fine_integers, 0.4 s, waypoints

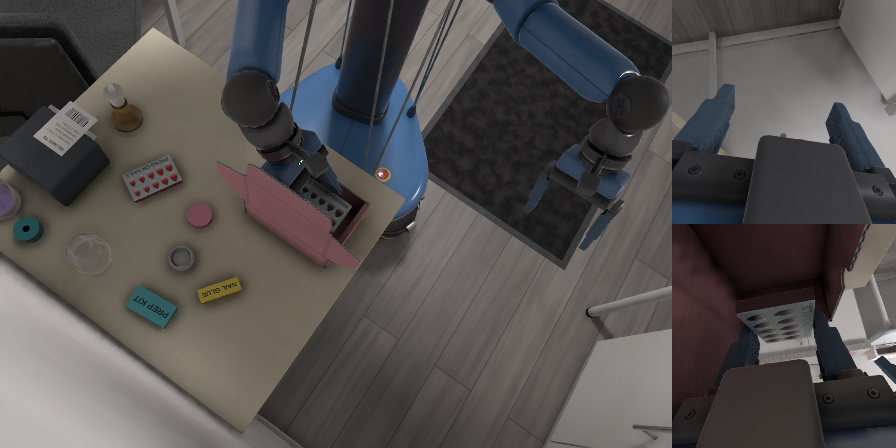R 479 34 98, 15 59 -79, -97 25 0, 55. L 374 412 132, 48 8 -87, 41 86 30, 94. Base. Camera 787 73 898, -33 0 -94, -34 93 12
47906,3387,9819,-15735,20308,5408,5537,37404,41235,13155,6689,25795,2804,9400,0,0,0

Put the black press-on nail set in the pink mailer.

47973,3282,7729,-15720,20290,5409,5300,37379,41196,13189,6690,25790,2809,9400,-3,-6,-1
